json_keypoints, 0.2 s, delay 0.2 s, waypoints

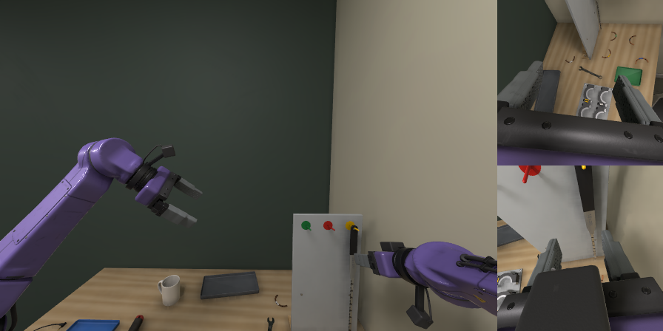R 689 -61 402, 79 38 -48, 43 -90 0, 56. L 441 364 565, 64 -46 -61, -75 -52 -40, 94. Base. Camera 131 42 703, 89 46 -7, 46 -89 0
{"right": {"points": [594.5, -106.5, 460.1, 672.9, -26.6, 402.6, 705.7, -95.1, 402.3]}, "left": {"points": [363.8, 418.7, 638.3, 398.3, 334.0, 542.0, 484.1, 393.6, 587.7]}, "base": [0.0, 0.0, 0.000]}

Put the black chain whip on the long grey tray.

{"right": {"points": [674.8, -87.2, 414.2, 747.7, -9.5, 347.3, 780.8, -77.9, 347.1]}, "left": {"points": [364.6, 418.7, 638.3, 399.0, 333.9, 541.9, 484.8, 393.5, 587.5]}, "base": [0.0, 0.0, -0.001]}
